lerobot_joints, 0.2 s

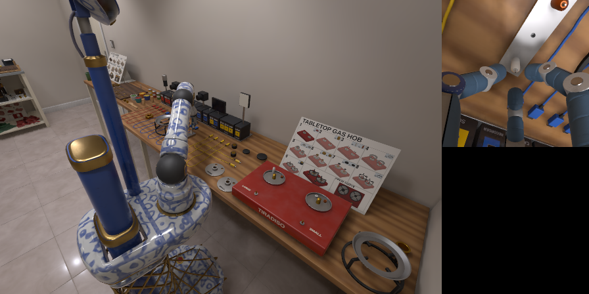R joints -50 58 10 49 -9 73 -42, 430 504 70, 1 0 -100, -18 98 0, 23, tips 0 -20 147, 17 10 146, -17 10 146. Torso joints 529. Base. Camera -168 -584 731, 51 66 -56, 79 -61 1
{"j1.pos": -49.6, "j2.pos": 57.7, "j3.pos": 10.3, "j4.pos": 49.5, "j5.pos": -9.4, "j6.pos": 73.0, "j7.pos": -42.4, "grip.pos": 16, "thumb_x.pos": 0.0, "thumb_y.pos": -19.8, "thumb_z.pos": 146.5, "index_x.pos": 17.1, "index_y.pos": 10.0, "index_z.pos": 146.4, "middle_x.pos": -16.8, "middle_y.pos": 9.6, "middle_z.pos": 146.4, "t1.pos": 528.7, "forward.pos": 0.0, "left.pos": 0.0, "turn_left.pos": 0.0}

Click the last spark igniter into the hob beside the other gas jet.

{"j1.pos": -49.5, "j2.pos": 58.5, "j3.pos": 10.2, "j4.pos": 51.4, "j5.pos": -9.6, "j6.pos": 70.2, "j7.pos": -42.2, "grip.pos": 16, "thumb_x.pos": 0.0, "thumb_y.pos": -19.4, "thumb_z.pos": 146.5, "index_x.pos": 16.4, "index_y.pos": 9.6, "index_z.pos": 146.4, "middle_x.pos": -16.7, "middle_y.pos": 9.8, "middle_z.pos": 146.4, "t1.pos": 528.7, "forward.pos": 0.0, "left.pos": 0.1, "turn_left.pos": 0.0}
